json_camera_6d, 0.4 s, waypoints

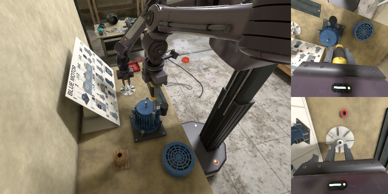R -136 -94 1097, 2 67 75, 97 -19 14, 26. L 36 -24 630, 4 66 75, 44 66 -61, 32. Base. Camera 821, -3 -66 -75
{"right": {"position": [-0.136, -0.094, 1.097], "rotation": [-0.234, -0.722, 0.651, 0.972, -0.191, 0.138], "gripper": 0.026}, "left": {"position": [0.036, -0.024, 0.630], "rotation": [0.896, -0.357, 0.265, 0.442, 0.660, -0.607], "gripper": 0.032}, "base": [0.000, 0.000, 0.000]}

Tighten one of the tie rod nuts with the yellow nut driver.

{"right": {"position": [-0.136, -0.094, 1.097], "rotation": [-0.234, -0.722, 0.651, 0.972, -0.191, 0.138], "gripper": 0.026}, "left": {"position": [0.034, -0.025, 0.631], "rotation": [0.220, -0.743, 0.632, 0.975, 0.142, -0.173], "gripper": 0.000}, "base": [0.000, 0.000, 0.000]}
